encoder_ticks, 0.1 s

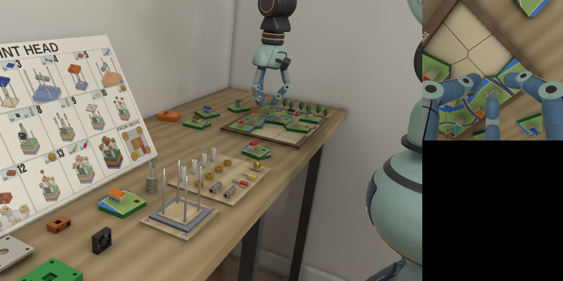R joints 19 19 117 5 37 -39, 388 -141 107, 0 0 -100, 96 28 0, 32, tips 0 -24 147, 21 12 147, -21 12 147. Torso joints 269. Base. Camera 10 850 380, 45 -82 -36, -86 -50 7
2268,2261,3375,2100,2468,1604,32,0,-24,147,21,12,147,-21,12,147,269,0,0,2048

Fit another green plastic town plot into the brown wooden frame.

2198,2218,3442,2086,2440,1797,32,0,-24,147,21,12,147,-20,12,147,269,0,0,2048
